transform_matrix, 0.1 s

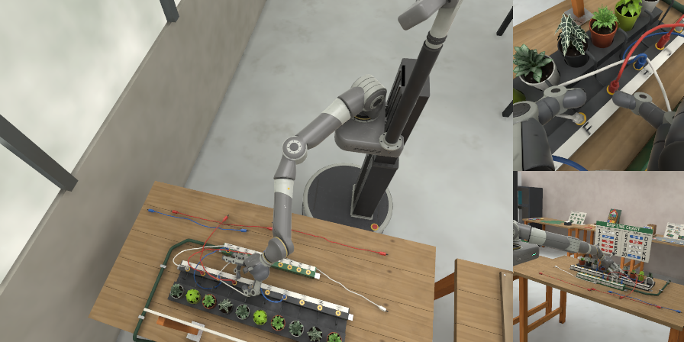R 469 791 86, 56 50 -66, 66 -75 0, 33, tips 0 -28 158, 30 124 158, 0 29 160, -30 129 153. Base. Camera 204 1032 1547, 19 -47 -86, -97 -22 -9
matrix: 0.495 0.661 0.564 0.469 0.437 -0.750 0.496 0.791 0.751 0.001 -0.661 0.086; gripper: 0.033; thumb: 0.000 -0.028 0.158; index: 0.030 0.124 0.158; middle: 0.000 0.029 0.160; ring: -0.030 0.129 0.153
base: 0.000 0.000 0.000

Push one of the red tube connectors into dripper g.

matrix: 0.498 0.659 0.563 0.422 0.436 -0.752 0.494 0.798 0.749 0.000 -0.662 0.112; gripper: 0.036; thumb: 0.000 -0.031 0.159; index: 0.030 0.125 0.157; middle: 0.000 0.028 0.160; ring: -0.030 0.129 0.152
base: 0.000 0.000 0.001
